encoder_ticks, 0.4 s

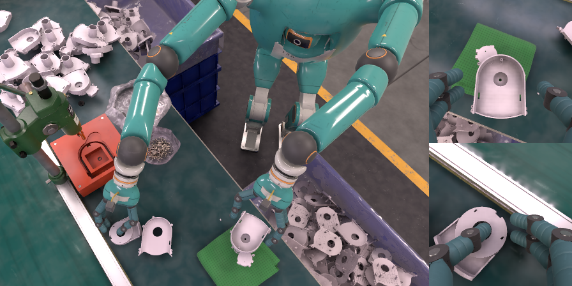R joints 88 57 -32 49 -133 60 -78, 796 -473 20, 61 -21 -76, -13 -98 16, 22, tips 0 -20 145, 12 19 147, -12 19 147. L joints 134 14 -98 28 -74 53 -72, 764 -116 114, 51 -27 -81, -45 -89 1, 87, tips 0 53 146, 12 -51 147, -12 -52 147. Torso joints 317. Camera 1014 -186 958, -48 -6 -88, -14 99 2
3053,2702,1679,2606,530,2733,1163,22,0,-20,145,12,19,147,-12,19,147,3569,2206,927,2370,1205,2652,1227,87,0,53,146,12,-51,147,-12,-52,147,317

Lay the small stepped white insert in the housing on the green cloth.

3054,2701,1679,2603,532,2733,1161,13,0,-16,144,12,15,146,-12,15,145,3569,2205,928,2368,1206,2653,1226,88,0,53,146,12,-52,147,-12,-52,147,317
